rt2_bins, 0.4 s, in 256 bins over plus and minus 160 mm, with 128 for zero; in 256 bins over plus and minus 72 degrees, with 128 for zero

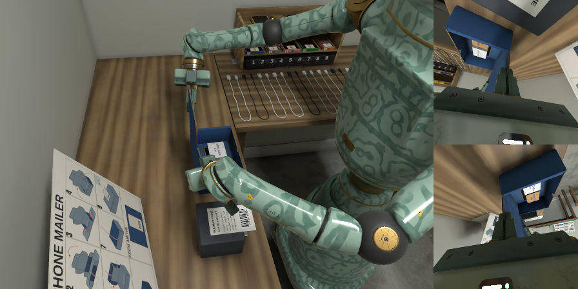R 574 -238 137, 17 68 -72, -97 24 -1, 2. L 580 24 133, 12 -70 -70, 98 18 -1, 2. Base. Camera 658 535 766, -15 -68 -71, -98 19 3

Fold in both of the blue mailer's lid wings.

0 124 130 128 127 128 114 254 124 127 128 128 127 142 254 128 128 128
